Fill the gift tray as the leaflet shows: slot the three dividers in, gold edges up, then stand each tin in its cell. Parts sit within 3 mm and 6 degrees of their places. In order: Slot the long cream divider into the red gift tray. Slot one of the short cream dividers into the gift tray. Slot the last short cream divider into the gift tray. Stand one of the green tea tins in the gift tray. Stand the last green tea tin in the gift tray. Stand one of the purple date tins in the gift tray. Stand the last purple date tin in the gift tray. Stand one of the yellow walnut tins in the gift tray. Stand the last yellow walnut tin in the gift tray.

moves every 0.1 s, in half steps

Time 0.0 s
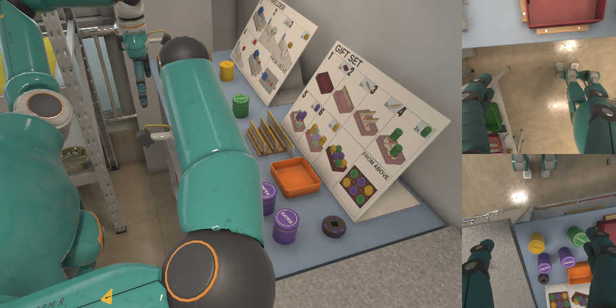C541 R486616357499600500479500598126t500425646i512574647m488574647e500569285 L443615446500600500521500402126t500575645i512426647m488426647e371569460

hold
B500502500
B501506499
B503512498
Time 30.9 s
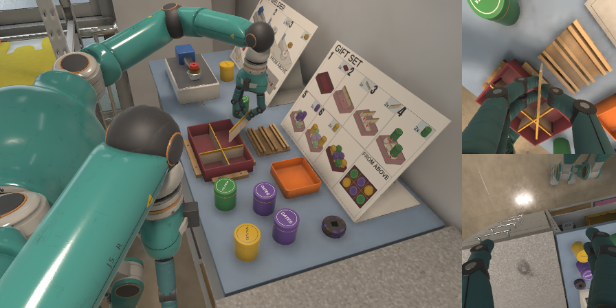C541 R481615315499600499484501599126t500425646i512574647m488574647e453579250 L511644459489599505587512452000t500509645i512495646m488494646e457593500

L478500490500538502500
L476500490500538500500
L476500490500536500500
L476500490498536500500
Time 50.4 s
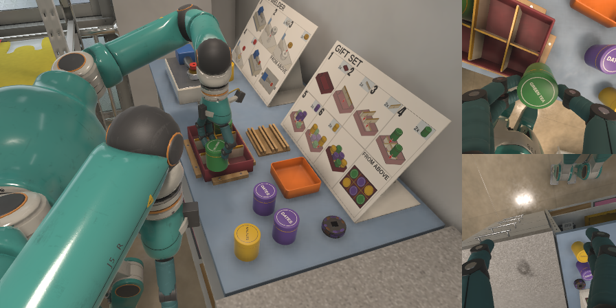C541 R481616315499600499484500599126t500425646i512574647m488574647e453579250 L492638413500600499562499421047t500532645i512467646m488468646e471588486

L483506550
L490506532
L495508519
hold
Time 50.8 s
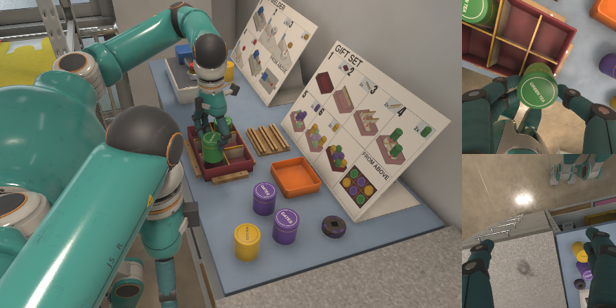C541 R481616315499600499484500599126t500425646i512574647m488574647e453579250 L489639422499600499563500423047t500532645i512467646m488468646e465589492

hold
hold
L500506500502498500500
L500514502504498499500
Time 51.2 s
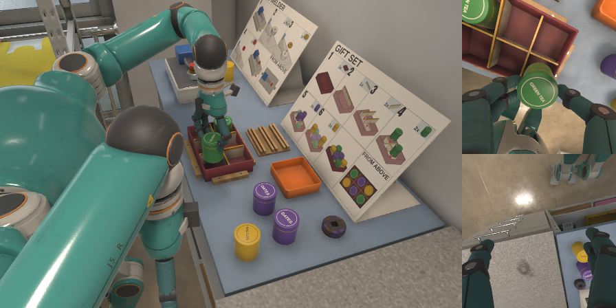C541 R481616315499600499484501599126t500425646i512574647m488574647e453579250 L489640423499600500564501423047t500532645i512467646m488468646e465590492

L500524502
L500530500
L500534498
L500534500
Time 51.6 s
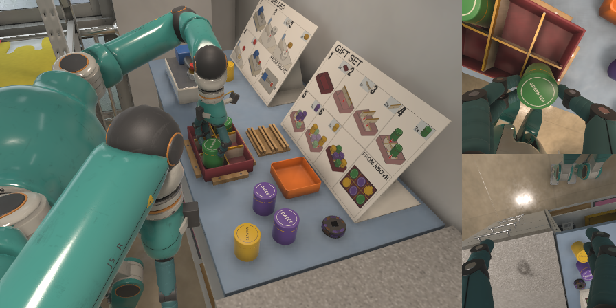C541 R481616315499600499484501599126t500425646i512574647m488574647e453579250 L489646423499600501564501423047t500532645i512467646m488468646e466593492

L500530500
L500526500500500498500
L500518500
L500510500
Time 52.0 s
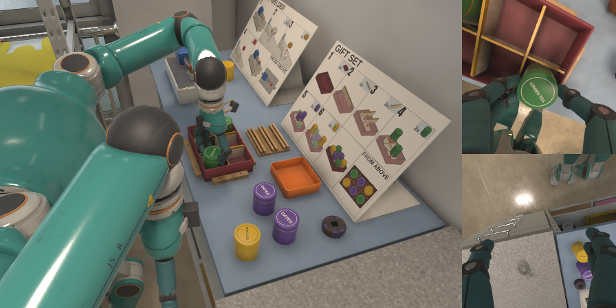C541 R481616315499600499484501599126t500425646i512574647m488574647e453579250 L489652423500600501564501423047t500532645i512467646m488468646e466596493

L500504500
L500502500
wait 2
Lt500488497i500510498m500509498
L500500500t500499500i500501500m500501500
Lt500502500i500499500m500499500
Lt500503500i500497500m500497500
Lt500503500i500496500m500496500
Lt500508500i500492500m500492500
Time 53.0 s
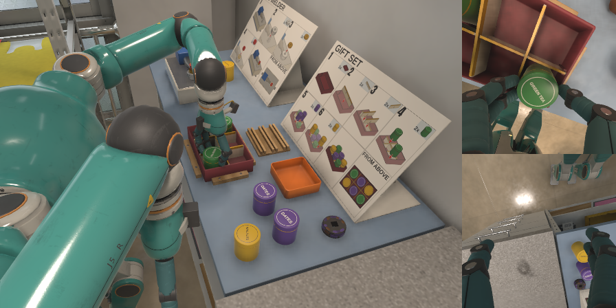C541 R481616315499600499484501599126t500425646i512574647m488574647e453579250 L489652423500600501564501423055t500536645i512464647m488464646e466596493

Lt500512500i500489500m500489500
Li500491500
L500494500
L500486500i500498500
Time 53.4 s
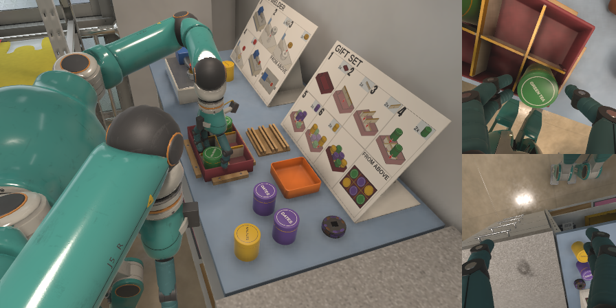C541 R481616315499600499484501599126t500425646i512574647m488574647e453579250 L489652423500600501564501423075t500547645i512454647m488454646e466596493

L502472498
L503462495e501476494
L515460483e512474479
L528466466
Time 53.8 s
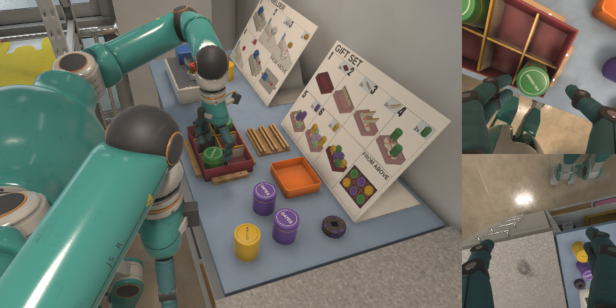C541 R481616315499600499484501599126t500425646i512574647m488574647e453579250 L491644421500600501564501423076t500547645i512454647m488454646e467591491

L543476445500498502500
L554482429500496500500
L561492422500496500500
L564498419500496500500
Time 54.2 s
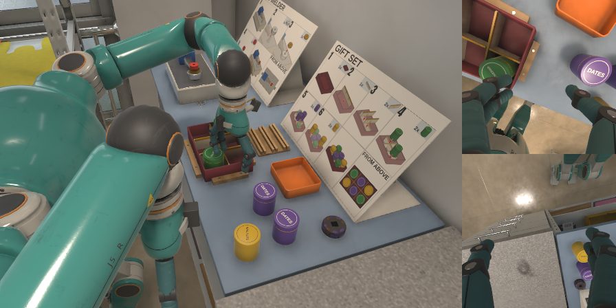C541 R481616315499600499484501599126t500425646i512574647m488574647e453579250 L503641405499600501566502425076t500547645i512454647m488454646e478590476

L562502419
L562502419498496498500
L564502419
L565504421500496498500
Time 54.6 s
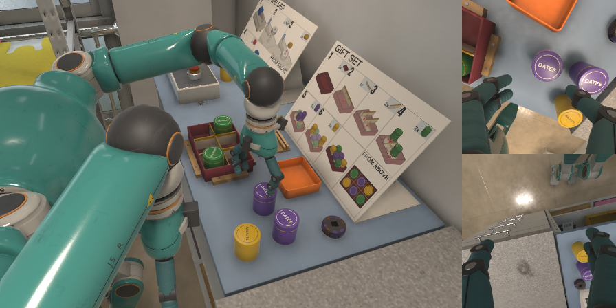C541 R481616315499600499484501599126t500425646i512574647m488574647e453579250 L517641388499600501568501426076t500547645i512454647m488454646e485591456

L561506423500496498500
L558506428500496498500
L549508438
L538510452
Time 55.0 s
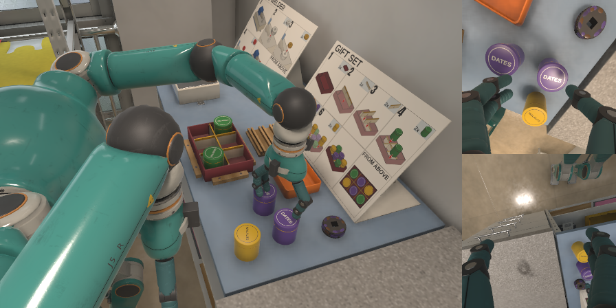C541 R481616315499600499484501599126t500425646i512574647m488574647e453579250 L529643373499600501569502428076t500547645i512454647m488454646e488592435

L527512469
L517512481498498498500
L508508490
L504504497500500498500
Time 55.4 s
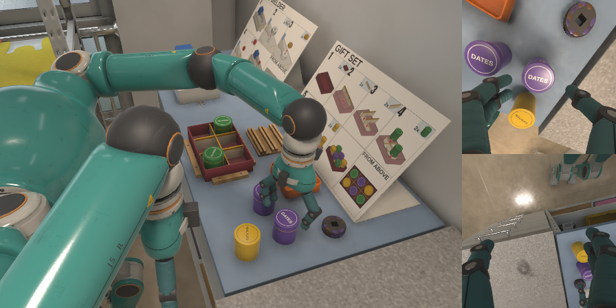C541 R481616315499600499484501599126t500425646i512574647m488574647e453579250 L532645370499600500570501429076t500547645i512454647m488454646e488593428

hold
hold
Lt500498501i500501500m500501501
L500506502t500494501i500505500m500506501
L503514504m500505500
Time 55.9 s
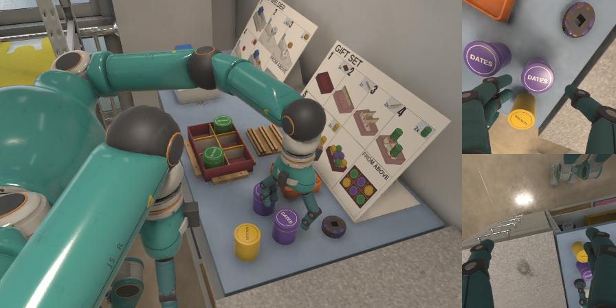C541 R481616315499600499484501599126t500425646i512574647m488574647e453579250 L532645370500600500570500428073t500545646i512455647m488455647e488594428

L503522506498500500500i500505500m500505500
L503526504t500496500i500505500m500505500
L503526504t500496500i500505500m500505500
L500522502t500496500i500505500m500505500
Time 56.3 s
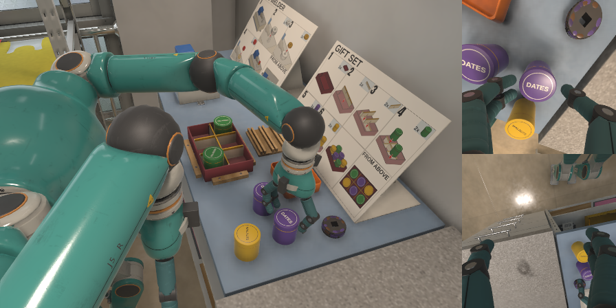C541 R481616315499600499484501599126t500425646i512574647m488574647e453579250 L533650371500600500570500428062t500540646i512461647m488461647e488596430

L500518500t500495500i500505500m500505500
L500512500t500495500i500505500m500505500
L500506500t500495500i500505500m500505500
Lt500495500i500505500m500505500
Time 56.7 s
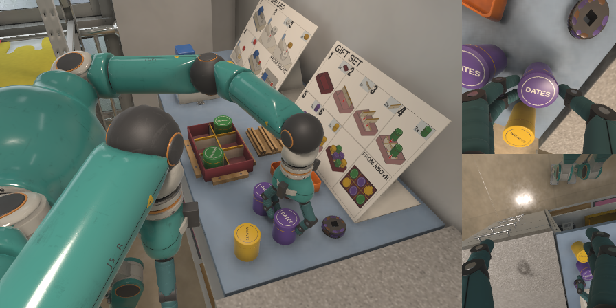C541 R481616315499600499484501599126t500425646i512574647m488574647e453579250 L533653371500600500570500428052t500535646i512466647m488466647e488598430

Lt500498500i500501500m500501500
Lt500490498i500507499m500507499
Lt500481495i500513497m500514497
Lt500476492i500519495m500519495
L500498500
L500488500t500476492i500519495m500520495
L500476500
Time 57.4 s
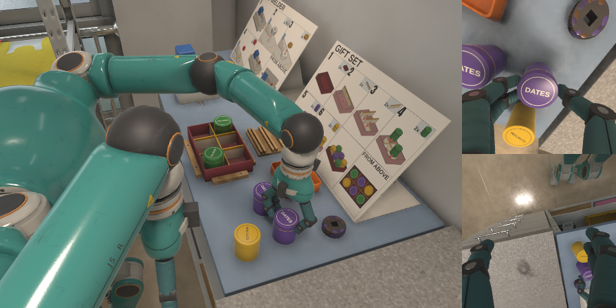C541 R481616315499600499484501599126t500425646i512574647m488574647e453579250 L533653371500600500570500428047t500532645i512468646m488468647e488598430

L500454500t500477493
L499436504
L493428516500496500500
L486434533500490500500
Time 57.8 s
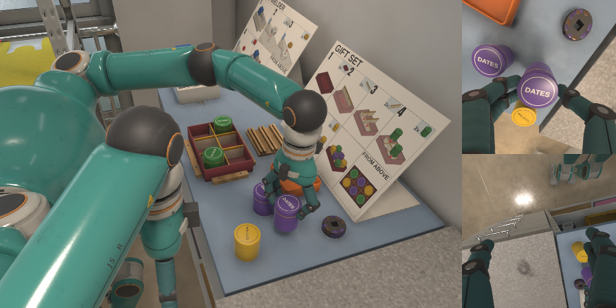C541 R481616315499600499484501599126t500425646i512574647m488574647e453579250 L532640372500600500570500429047t500532645i512468646m488468647e488591431

L474446558500484500500
L464460582500478500500
L459476595500476500500
L456488602500476500500
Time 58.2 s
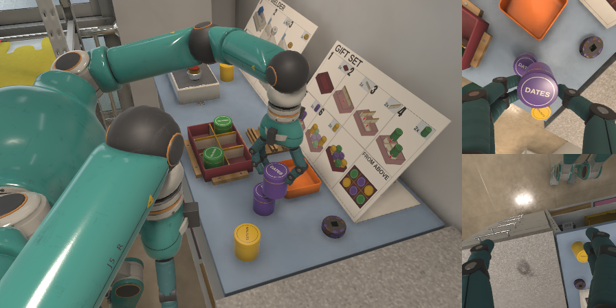C541 R481616315499600499484500599126t500425646i512574647m488574647e453579250 L525631388501600499580499440047t500532645i512468646m488468647e486586450

L454496604500476502500
L454500602500474502500e463494605
L456504602502474502500
L456506602502476502500
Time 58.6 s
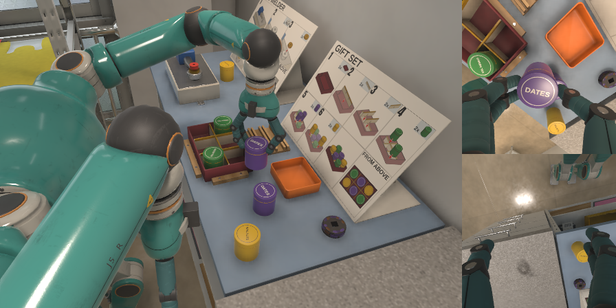C541 R481615315499600500484500599126t500425646i512574647m488574647e453579250 L515631410501600500590499456047t500532645i512468646m488468647e478585473

L456508602500476502500
L456510602500476502500
L457514596500476502500
L462518589500478502500
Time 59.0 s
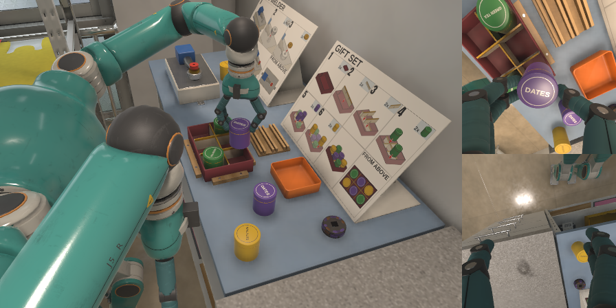C541 R481616315499600499484500599126t500425646i512574647m488574647e453579250 L505633432501600500596499473047t500532645i512468646m488468647e464587492

L469524571500484500500
L477526551500492500500
L487524531
L496518513500498502500e488500510
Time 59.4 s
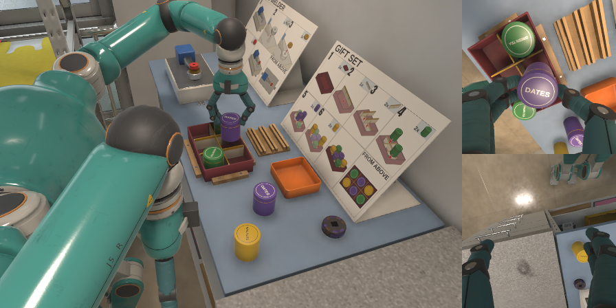C541 R481616315499600499484500599126t500425646i512574647m488574647e453579250 L500638443501600500598499481047t500532645i512468646m488468647e454589502

L499510504
hold
hold
L500506500
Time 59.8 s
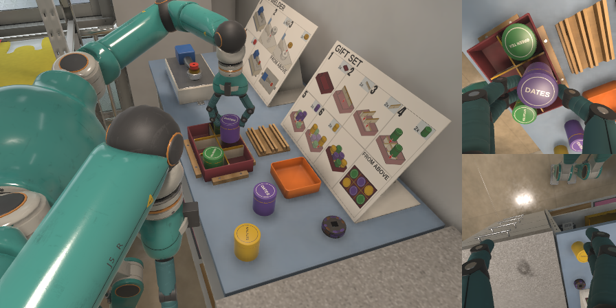C541 R481616315499600499484501599126t500425646i512574647m488574647e453579250 L499640444500600500598500482047t500532645i512468646m488468647e454589502

L498514500500500502500
L498524500
L500530500
L500532500
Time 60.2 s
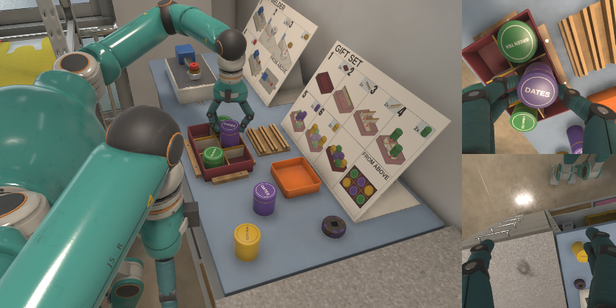C541 R481616315499600499484501599126t500425646i512574647m488574647e453579250 L499646444499600500598501482047t500532645i512468646m488468647e454591502

L500532500
L500530500
L500524500
L500516500
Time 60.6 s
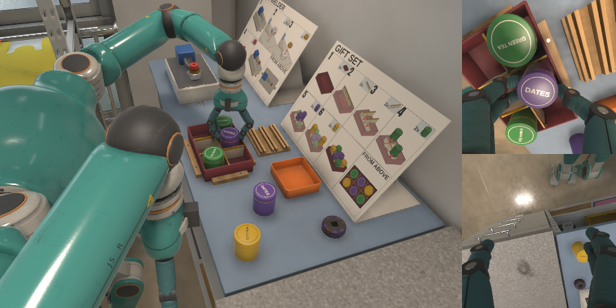C541 R481616315499600499484501599126t500425646i512574647m488574647e453579250 L499651444499600500598501482047t500532645i512468646m488468647e454594502

L500510500
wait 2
Lt500482495i500515497m500515497
Lt500494499i500505499m500505499
Lt500501500i500499500m500499500
Lt500502500i500498500m500498500
Lt500503500i500497500m500497500
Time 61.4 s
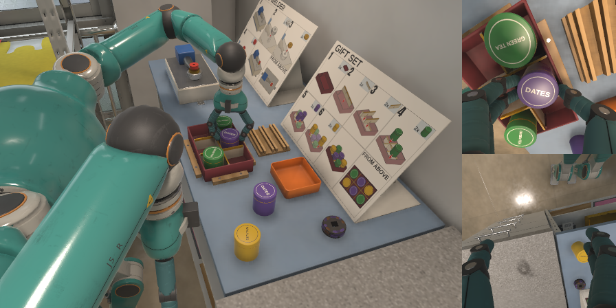C541 R481616315499600499484501599126t500425646i512574647m488574647e453579250 L499652444499600500598501482052t500534645i512466646m488466647e454594503

Lt500504500i500496500m500496500
Lt500513500i500488500m500488500
hold
L500492502t500509500i500492500
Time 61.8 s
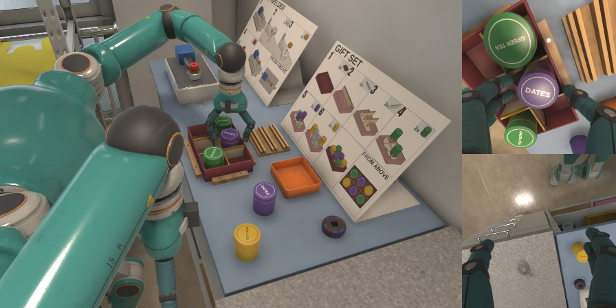C541 R481616315499600499484501599126t500425646i512574647m488574647e453579250 L499652444499600500598501482073t500545646i512456647m488456647e454594503

L500482500
L502470498t500501500m500499500
L503460493
L508458478500502500500
